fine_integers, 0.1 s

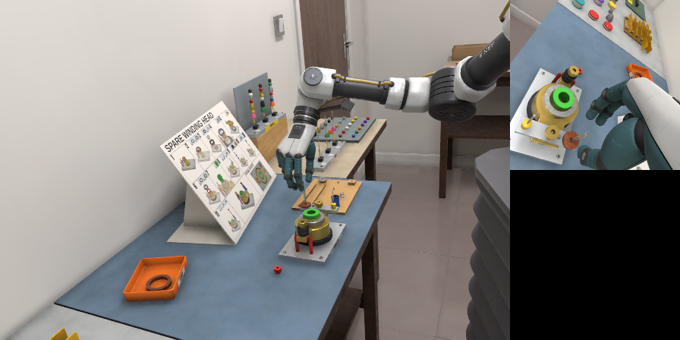R 436 -421 132, 0 2 -100, 45 89 2, 33, tips 15 23 124, 23 70 126, 6 71 125, -10 40 66, -21 39 59. Base. Camera 344 560 567, 19 -91 -37, -98 -15 -13
43626,-42092,13165,-7298,-30526,-257,3295,1498,2257,12417,2329,7024,12555,598,7081,12505,-973,4024,6575,-2130,3903,5930,0,0,0

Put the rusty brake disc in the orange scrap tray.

43597,-42213,10395,-7312,-30625,-147,3306,1493,2232,12477,2331,7044,12559,594,7043,12579,-974,4023,6584,-2141,3917,5852,-3,-4,-1
